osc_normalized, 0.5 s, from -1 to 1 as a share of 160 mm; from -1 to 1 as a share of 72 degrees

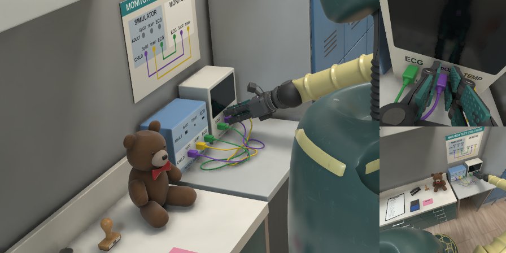R 1022 -312 70, 77 48 -41, 52 -85 -1, 18. Base. Camera -630 703 905, 81 -42 -41, -49 -86 -10

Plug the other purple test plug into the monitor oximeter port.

[0.000, 0.000, -0.002, 0.001, -0.002, -0.001, 0.46, -0.001, 0.000, -0.001]
